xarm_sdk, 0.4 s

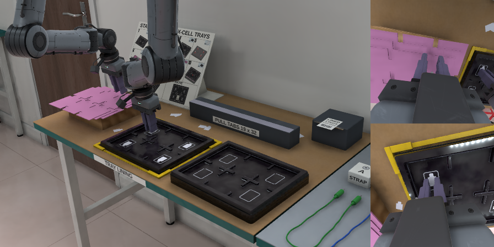R 222 86 22, 13 0 -99, 1 -100 0, 12. L 268 299 100, 20 0 -98, 0 -100 0, 24. Base. Camera -727 -1087 732, 62 66 -42, 70 -71 -7
right.set_servo_cartesian([221.7, 85.5, 21.8, -180.0, -7.5, 0.3])
right.set_gripper_position(111)
left.set_servo_cartesian([268.0, 298.6, 100.5, -179.9, -11.8, -0.1])
left.set_gripper_position(218)
base.move(0.0, 0.0, 0.0)

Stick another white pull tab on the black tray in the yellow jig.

right.set_servo_cartesian([223.6, 85.8, 9.3, -180.5, -0.1, 0.3])
left.set_servo_cartesian([268.1, 298.7, 100.6, -179.8, -11.8, -0.1])
